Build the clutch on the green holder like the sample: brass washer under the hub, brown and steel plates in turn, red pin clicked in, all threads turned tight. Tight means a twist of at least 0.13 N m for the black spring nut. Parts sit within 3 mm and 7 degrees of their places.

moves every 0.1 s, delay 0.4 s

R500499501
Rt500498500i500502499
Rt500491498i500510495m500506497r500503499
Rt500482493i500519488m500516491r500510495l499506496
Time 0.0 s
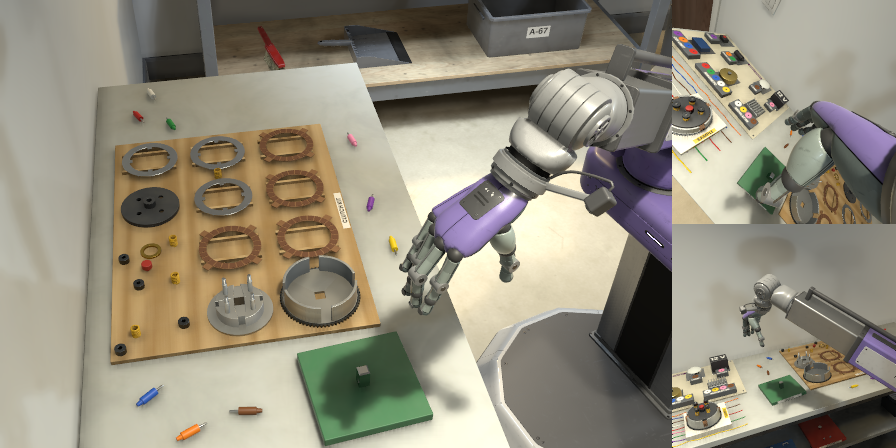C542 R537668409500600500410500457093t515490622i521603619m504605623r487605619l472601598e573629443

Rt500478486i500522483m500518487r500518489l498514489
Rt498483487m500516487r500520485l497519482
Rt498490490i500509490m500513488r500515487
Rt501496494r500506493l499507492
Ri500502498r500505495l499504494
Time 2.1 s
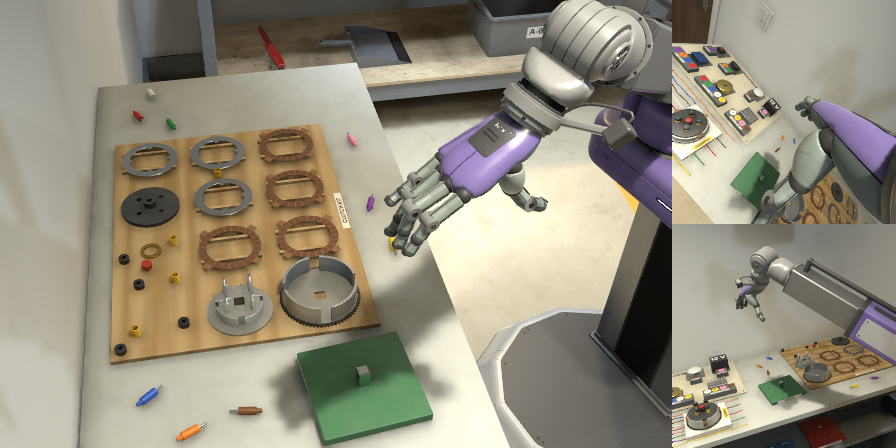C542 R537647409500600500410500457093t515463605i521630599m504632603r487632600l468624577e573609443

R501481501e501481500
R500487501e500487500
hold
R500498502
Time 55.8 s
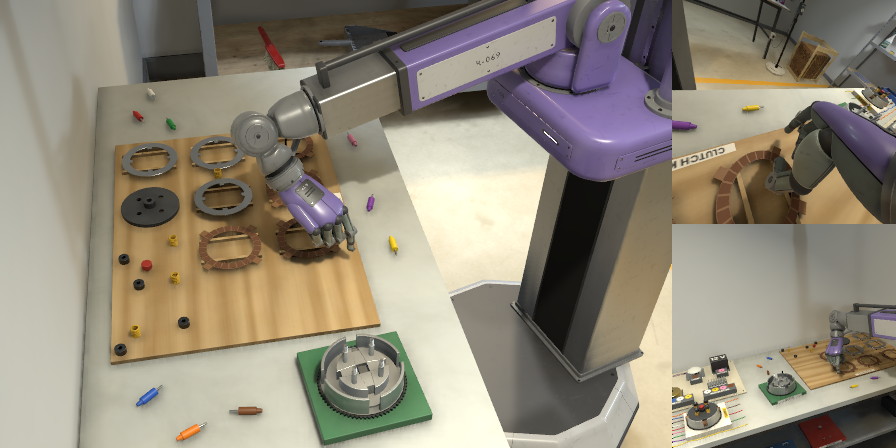C542 R498736505513598516578500437025t517522604i515587618m506536587r491532578l482532570e491683521

Rt500498500i500500499m500501500
Ri500499498
R501499501500500499500
Rr500500499
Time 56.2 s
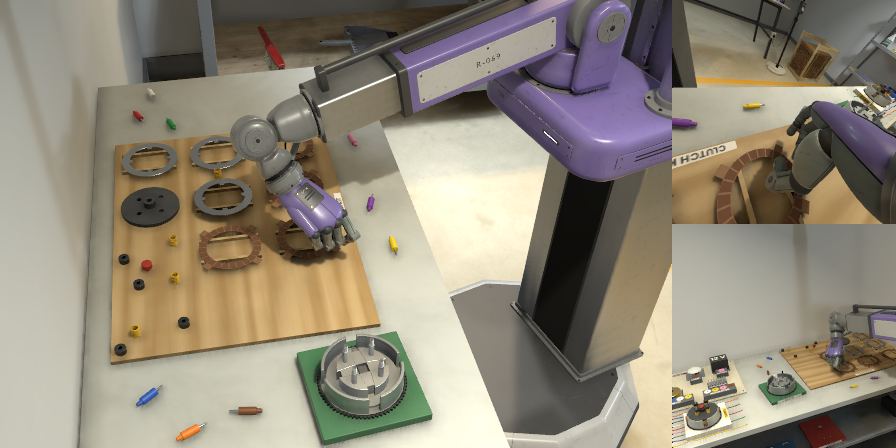C542 R498737505513598517578500437017t517524604i517575606m506536587r491532578l482532570e490684521

hold
hold
R500500501
R500502500
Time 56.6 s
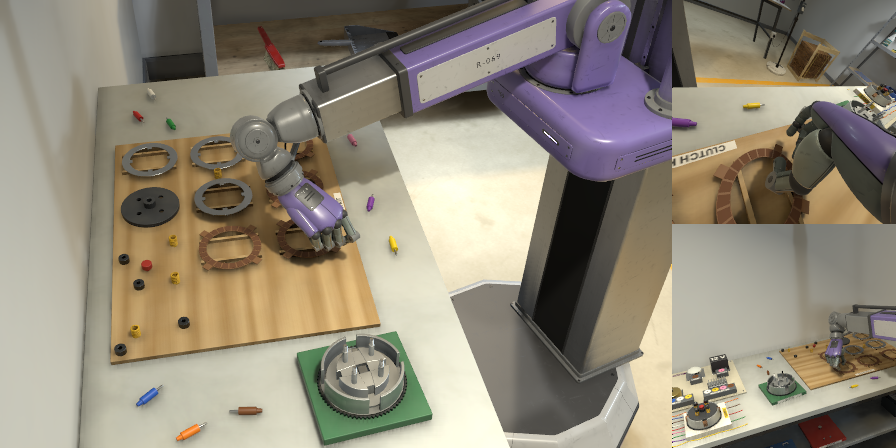C542 R498737505513598517578500437018t517522604i517574606m506537587r491531579l481533570e490684521

R501504500
R501505500
R501506501500500501500
R501506501
R501505500
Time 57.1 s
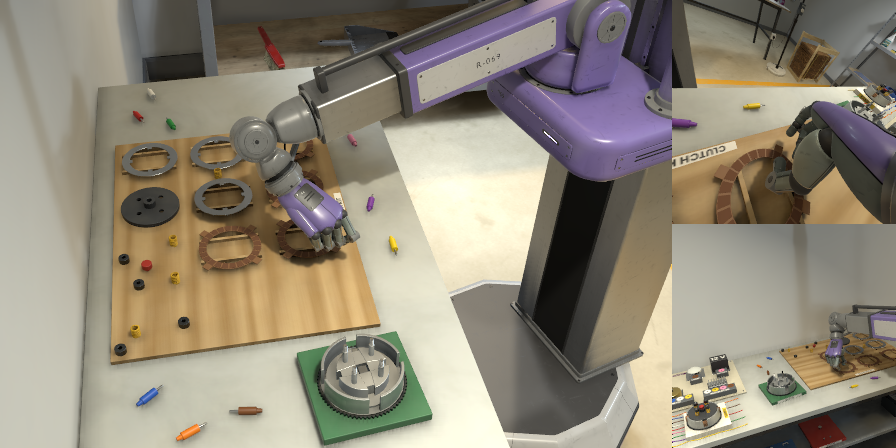C542 R498737505514598517578500437018t517522604i517574606m506537587r491531578l481533570e490684521

R501505500
R500506501
R500506501
R500505501
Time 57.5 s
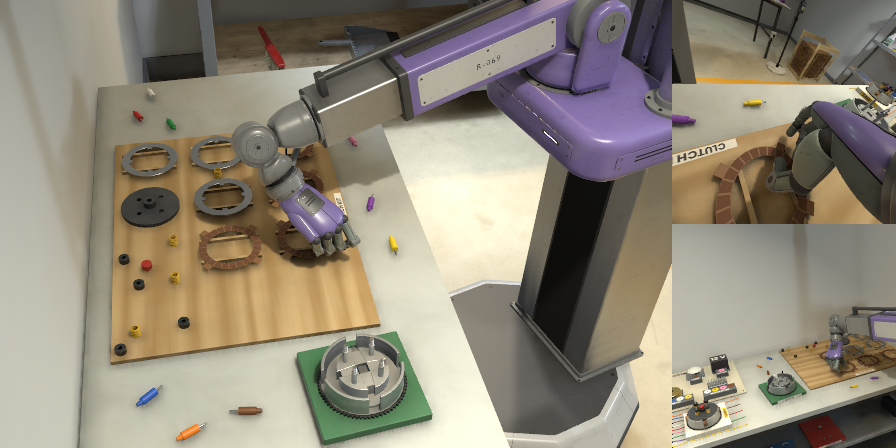C542 R499740504513598517578500437018t517522604i517574606m506537587r491531578l481533570e491686520

R501505501
hold
hold
R500499500
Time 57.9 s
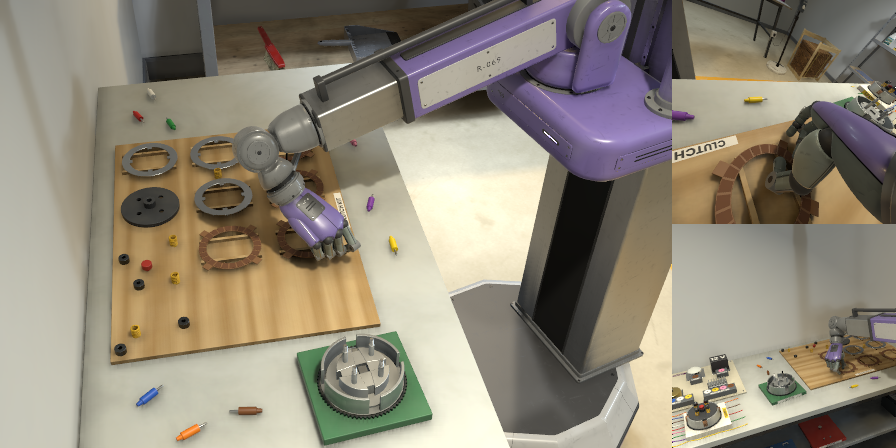C542 R499742504513598517578500437018t517522604i517574606m506537587r491531578l481533570e491688520

hold
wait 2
Rt500502500i500498500
Rt501505500i501495500
Ri501495500
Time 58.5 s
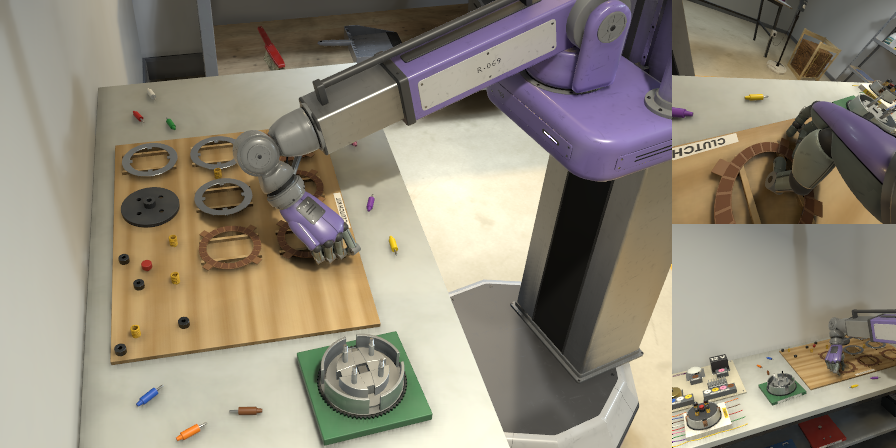C542 R499744504513598517578500437018t517522604i517574606m506537587r491531578l481533570e491690520

Ri500495500
Rt499498499i500495499
Ri501495499
Ri501495499
Rt500499500i501495499
Ri500495499
